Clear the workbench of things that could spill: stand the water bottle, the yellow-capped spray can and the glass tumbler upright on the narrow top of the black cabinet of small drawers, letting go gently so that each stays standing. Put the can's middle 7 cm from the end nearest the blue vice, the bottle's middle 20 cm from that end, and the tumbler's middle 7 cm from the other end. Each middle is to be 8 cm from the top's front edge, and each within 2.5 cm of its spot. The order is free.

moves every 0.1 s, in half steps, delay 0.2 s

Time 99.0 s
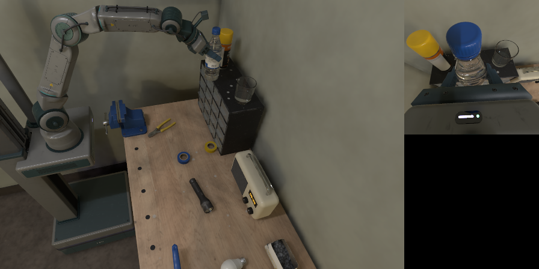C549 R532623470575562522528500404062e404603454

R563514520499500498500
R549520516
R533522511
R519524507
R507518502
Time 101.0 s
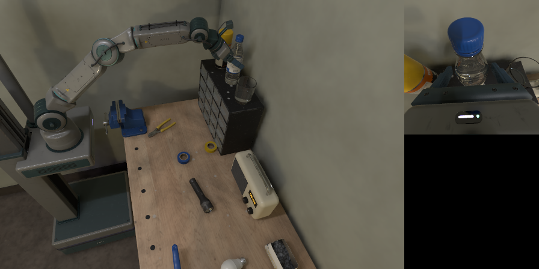C549 R552633477576562522528500404094e423619455

hold
hold
hold
hold
hold
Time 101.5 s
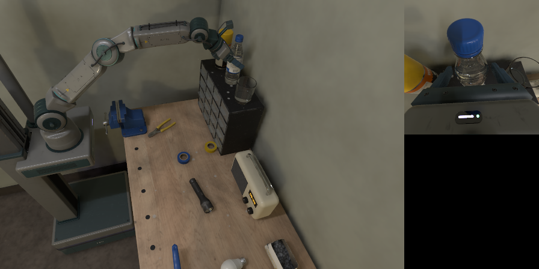C549 R552633477576562522528500404094e423619455

R479496494
R457494488
R430484482
R415480476500500500516
R408476474
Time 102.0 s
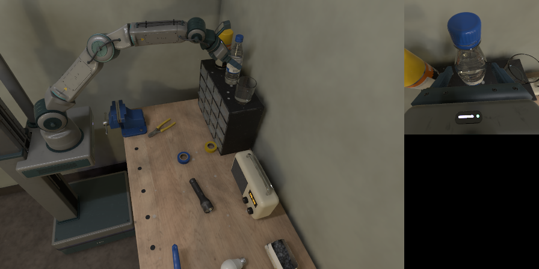C549 R546632475576561522528500404094e413610456

R408470474
R415466476
R425466479
R443470484
R461478489
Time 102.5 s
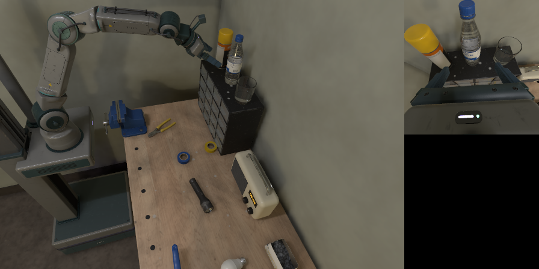C549 R522624468576561522528500404110e388594449

R482490495
R493498498
hold
hold
hold
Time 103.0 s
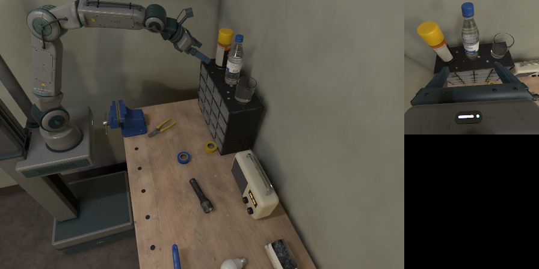C549 R515621466576562522528500404110e383591447

hold
hold
hold
hold
hold
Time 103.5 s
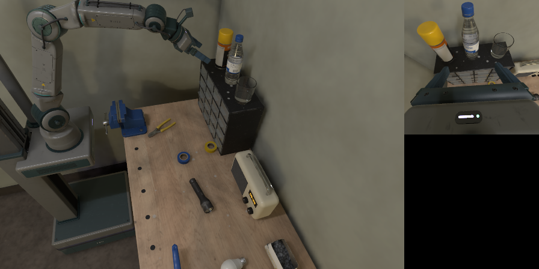C549 R515621466576562522528500404110e383591447

hold
hold
hold
hold
hold
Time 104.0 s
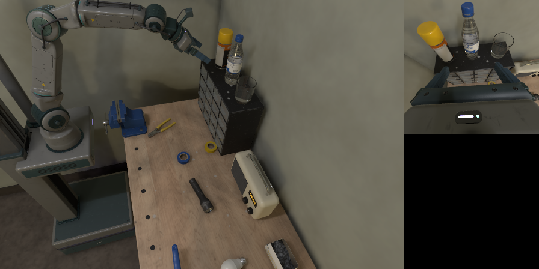C549 R515621466576562522528500404110e383591447

done
